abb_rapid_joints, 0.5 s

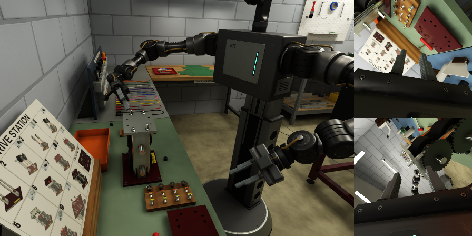R joints 78 52 -105 78 0 51 1, 615 -235 1013, 15 96 -23, -40 -15 -90, 56. L joints 81 81 -114 123 -6 -13 114, 497 350 951, 67 -47 -58, 17 85 -49, 30. Torso joints 764. Camera 951 666 1394, -52 -74 -43, -83 56 4
T_ROB_R: MoveAbsJ [78.3,51.9,-104.6,78.5,0.5,51.0,1.3], vmax, fine, tool0;
T_ROB_R: g_MoveTo 55.5;
T_ROB_L: MoveAbsJ [81.5,80.7,-114.1,123.0,-6.1,-12.8,114.0], vmax, fine, tool0;
T_ROB_L: g_MoveTo 30.4;
Set_torso [764.3];

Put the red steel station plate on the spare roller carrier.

T_ROB_R: MoveAbsJ [95.8,63.6,-106.4,100.3,-27.5,32.5,29.1], vmax, fine, tool0;
T_ROB_R: g_MoveTo 102.6;
T_ROB_L: MoveAbsJ [46.6,63.0,-119.5,97.6,55.6,-5.3,141.6], vmax, fine, tool0;
T_ROB_L: g_MoveTo 17.0;
